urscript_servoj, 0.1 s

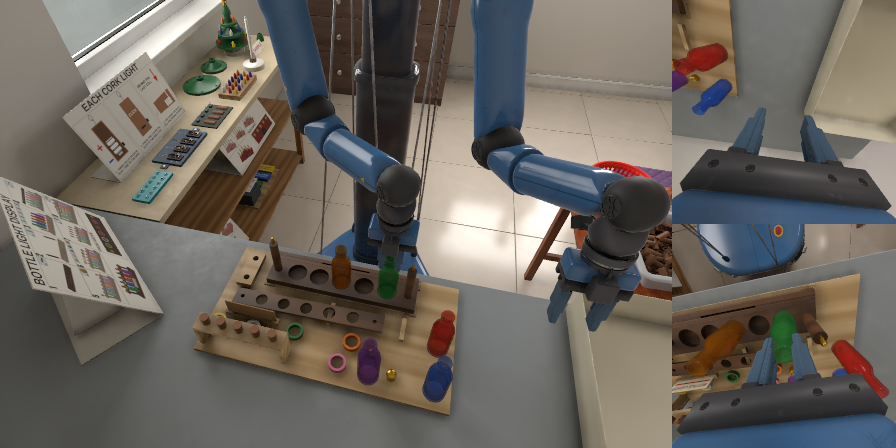R joints -46 16 86 0 -101 46, 394 112 144, 0 1 -100, 0 100 1, 26. L joints 30 17 102 6 -108 -27, 506 432 242, 20 0 -98, 0 100 0, 50. Torso joints 774. Base. Camera 936 157 855, -65 -20 -74, -26 96 -3
servoj([-0.8040, 0.2772, 1.4976, 0.0049, -1.7711, 0.8041]) # right
rq_move(185) # right
servoj([0.5157, 0.2949, 1.7733, 0.1037, -1.8850, -0.4734]) # left
rq_move(119) # left
set_torso([0.774])
set_base([0.000, 0.000, 0.0000])

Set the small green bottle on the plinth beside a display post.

rq_move(147) # right
set_base([0.000, 0.000, 0.0002])
